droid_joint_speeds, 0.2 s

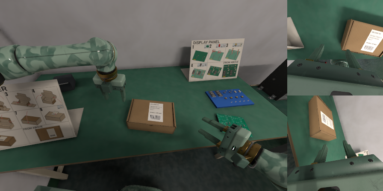R joints -29 83 -7 142 -45 -18 34, 378 -211 958, 71 63 -31, 39 1 92, 50. L joints 102 42 -93 110 127 -108 100, 458 171 994, 1 1 -100, -4 -100 -1, 70. Torso joints 313. Base. Camera 155 8 1349, 68 7 -73, 11 -99 0

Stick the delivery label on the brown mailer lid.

done
